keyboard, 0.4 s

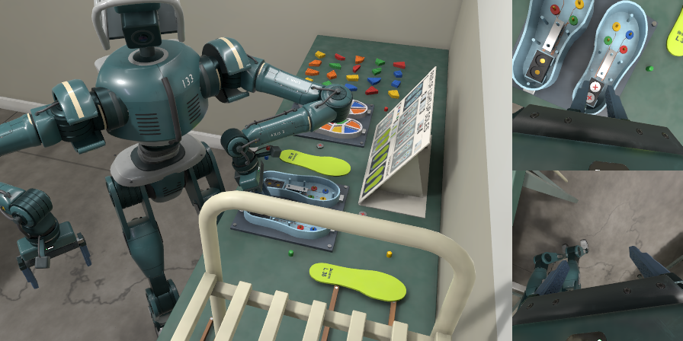R -470 878 685, 0 100 1, -86 0 -51, 110. L 4 929 967, 37 93 -3, -6 -1 -100, 31. Base. Camera 1850, -2 65 76, 100 2 0

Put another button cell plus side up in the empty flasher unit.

L> r32
